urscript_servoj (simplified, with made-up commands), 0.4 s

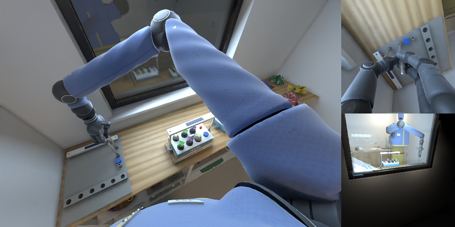R joints 102 -9 -111 96 -67 9 32, 586 288 251, 0 0 -100, -96 29 0, 0, tips 0 -8 175, 15 5 177, -15 8 177. Torso joints 930. Base. Camera 136 -17 884, 66 -14 -74, -21 -98 0
servoj([1.7744, -0.1643, -1.9298, 1.6839, -1.1615, 0.1542, 0.5633])
rq_move(255)
set_thumb([0.000, -0.008, 0.175])
set_index([0.015, 0.005, 0.177])
set_middle([-0.015, 0.008, 0.177])
set_torso([0.930])
set_base([0.000, 0.000, 0.0000])

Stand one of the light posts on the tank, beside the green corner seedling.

servoj([1.8120, -0.1132, -1.9161, 1.7359, -1.1680, 0.1769, 0.5623])
set_thumb([0.000, -0.004, 0.173])
set_index([0.015, 0.002, 0.176])
set_middle([-0.015, 0.005, 0.176])
set_base([0.000, 0.000, -0.0003])
